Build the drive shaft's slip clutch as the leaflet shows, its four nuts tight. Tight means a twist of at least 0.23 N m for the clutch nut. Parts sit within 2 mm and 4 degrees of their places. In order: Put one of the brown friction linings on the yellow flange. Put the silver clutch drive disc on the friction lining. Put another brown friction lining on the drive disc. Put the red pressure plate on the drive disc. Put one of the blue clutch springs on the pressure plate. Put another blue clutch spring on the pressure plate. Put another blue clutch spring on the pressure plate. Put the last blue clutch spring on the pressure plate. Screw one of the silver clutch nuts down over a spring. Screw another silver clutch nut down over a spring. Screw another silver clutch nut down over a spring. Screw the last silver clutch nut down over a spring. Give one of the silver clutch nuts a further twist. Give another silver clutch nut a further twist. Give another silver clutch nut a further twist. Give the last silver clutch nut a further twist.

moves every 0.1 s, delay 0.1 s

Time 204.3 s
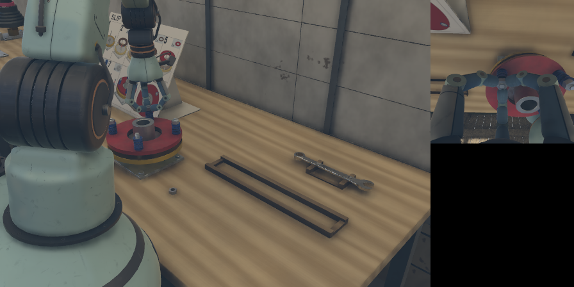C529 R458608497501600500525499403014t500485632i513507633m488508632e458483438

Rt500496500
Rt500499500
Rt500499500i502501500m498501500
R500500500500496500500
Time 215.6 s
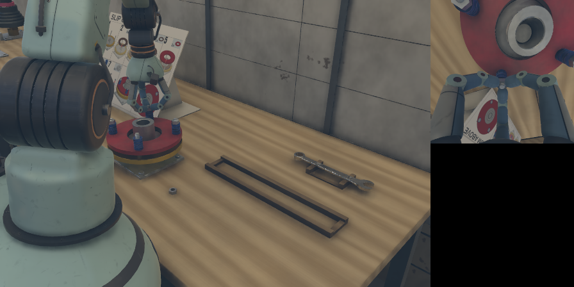C529 R458608497500600500402500522012t500486631i512507632m488507632e458483438

R500500500500552500500
R500500500500551500500
R500500500500551500500
R500500500500551500500
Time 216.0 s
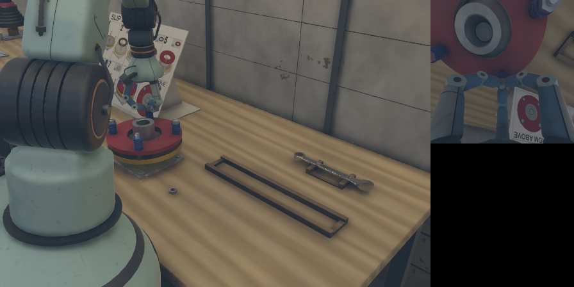C529 R458608497500600499447501585012t500486631i512507632m488507632e458483438

R500500500500552500500
R500500500501552500500
R500499500501551500500
R500499500500549500500
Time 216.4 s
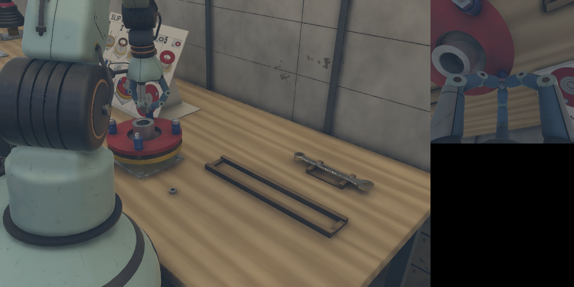C529 R458608497500600500521500598012t500486631i512507632m488507632e458483438

R500499500500539500500
R500499500500528500500
R500499500500522500500
R499499500500519500500
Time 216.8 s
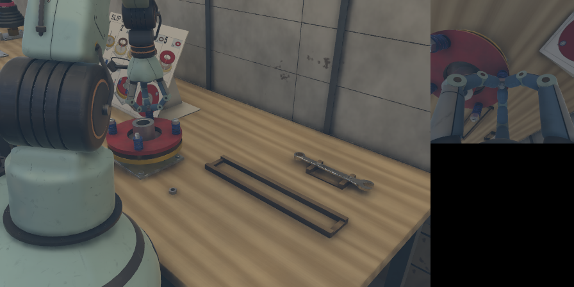C529 R459608497500600500572500570012t500486631i512507632m488507632e458483438

R499499500500512500500
hold
hold
hold
